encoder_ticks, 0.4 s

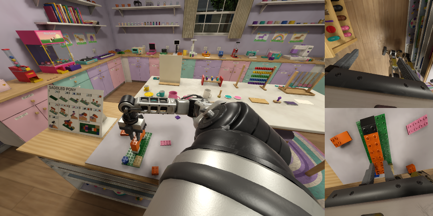R joints 34 58 -40 109 -116 97 108, 395 -307 110, 0 0 -100, -94 -34 0, 24. L joints -5 115 19 107 117 -95 23, 349 396 377, 0 0 -100, 0 -100 0, 110. Torso joints 432. Base. Head -58 36. Camera 84 -73 561, 43 -69 -58, -85 -53 0
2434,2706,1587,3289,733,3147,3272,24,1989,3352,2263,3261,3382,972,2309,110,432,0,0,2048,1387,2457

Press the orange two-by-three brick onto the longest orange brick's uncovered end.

2434,2710,1588,3298,735,3149,3278,36,1991,3352,2263,3259,3383,970,2308,110,431,0,0,2048,1388,2457
